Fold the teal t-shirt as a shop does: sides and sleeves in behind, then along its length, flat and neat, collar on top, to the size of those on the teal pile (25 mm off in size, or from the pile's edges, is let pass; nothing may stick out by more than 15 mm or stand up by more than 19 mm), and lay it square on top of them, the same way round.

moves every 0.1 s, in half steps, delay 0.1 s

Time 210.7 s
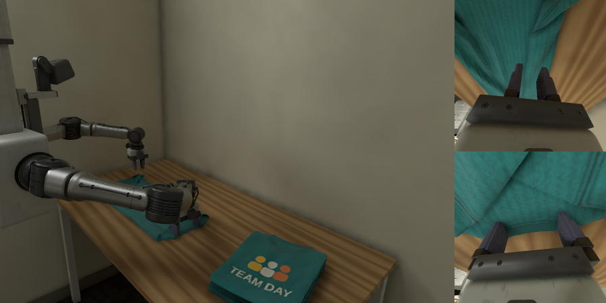C517 R465672529499600500573500568091e458603451 L387645634500600500584500555029e305591629

R528504469
R526504471
R521504475
R517504479
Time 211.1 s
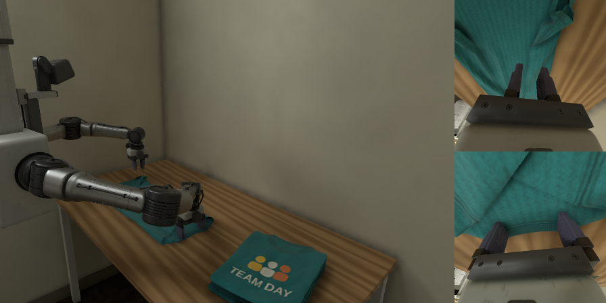C517 R469672525499600500573500568091e457602447 L387645634500600500584500555029e305591629

R513504485
R509504488
R507504490
hold
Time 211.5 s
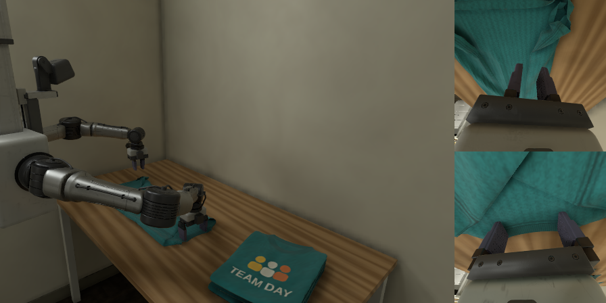C517 R471672522499600500573500568091e456602446 L387645634500600500584500555029e305591629

hold
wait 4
R500498498 L500502500500502500509
R498492498 L502504502
R496480500 L502508506500506500500
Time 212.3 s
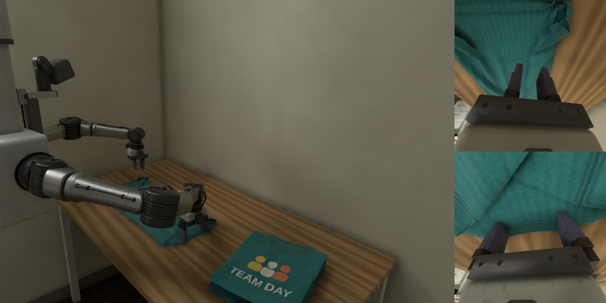C517 R471671522499600500573500568092e456602445 L387646634500600500584500554033e306591629

R494466504 L503512510500510500500
R492454506 L503516514500514500500
R488446507500498500496 L505516514500516500500
R479444513 L505518514500516500500
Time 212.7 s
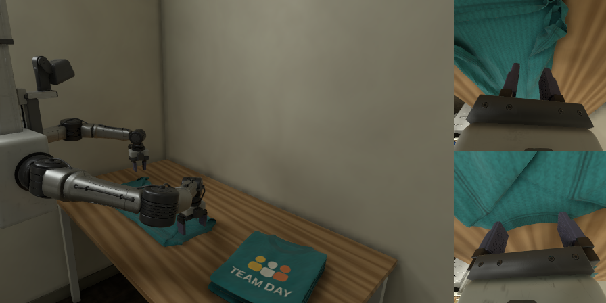C517 R469661523500600500572500569092e456600444 L388649637500600500589500545038e307593628

R471446519 L505518514502516500500
R463456528 L503518516502516500500
R454466534502500502496e507490522 L503518516500516500500
R446478541e508494530 L503518516500516500500
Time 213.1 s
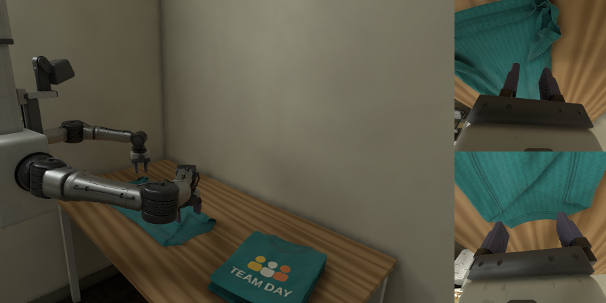C517 R461653528499600501572500569084e457598447 L388652640500600500594500535038e308596628

R442486543502502502496e510494541 L505518514500514500500
R436492547502500502500 L505516512500514500500
R435492549502500504496 L503514512500512500500
R433494551502500504500 L502508508500508498500
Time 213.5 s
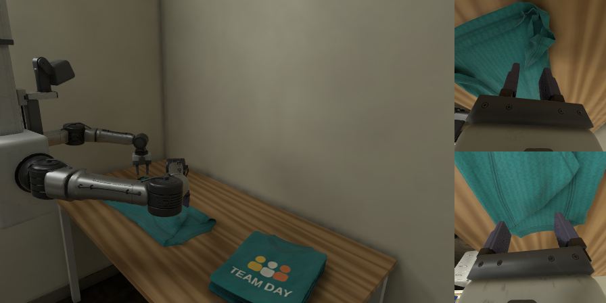C517 R448651538498600502573500569076e459597456 L389655642500600500597500526038e310598627

R433496549504500502496 L502506506500506500500
R433494549504500502500
R435494549502500502496
R435494549502500502500
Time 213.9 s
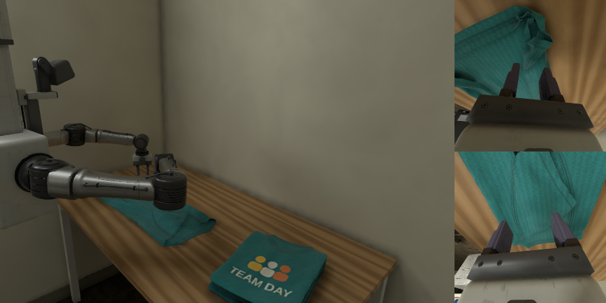C517 R435649548496600504573500568068e460598469 L390656643500600500597500523038e310599627

R433494549504500504496
R433494549
R433494549502500502496e495498568
R433494549502500502500e490496572
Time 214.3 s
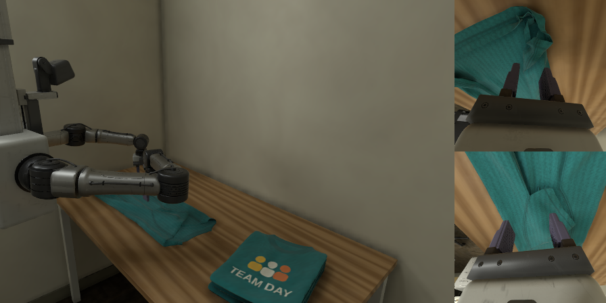C517 R421648559495600506573500568060e459599483 L390656643500600500597500523038e310599627

R433494549504500502496e489500568
R435496549e484502571
R435494549502500504496
R433494549502500504500
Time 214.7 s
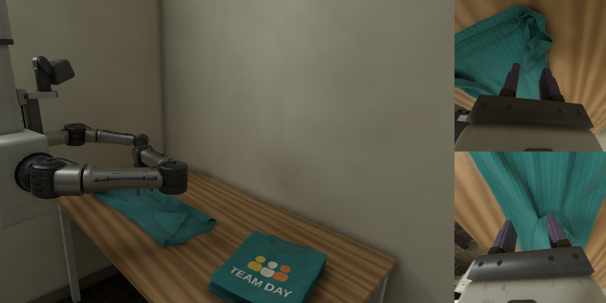C517 R405647570493599507573500568052e456599498 L389656643499600500597501523038e310599627

R433494549504500502496
R435496549504500502500
R435496549502500502496
R435502549502500502500
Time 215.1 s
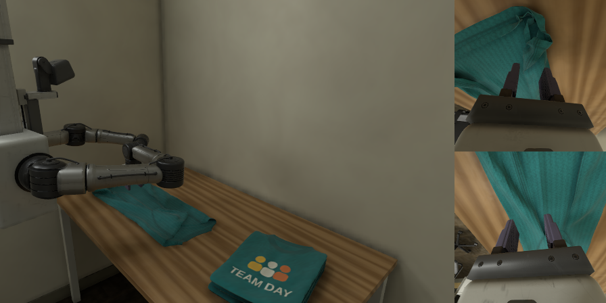C517 R393646579491599509573500568044e450600513 L390656643500600500597500523038e310599627

R437506551504500504500
R439512551506502504500e461506560
R439516549506504504500
R441520549504504504500
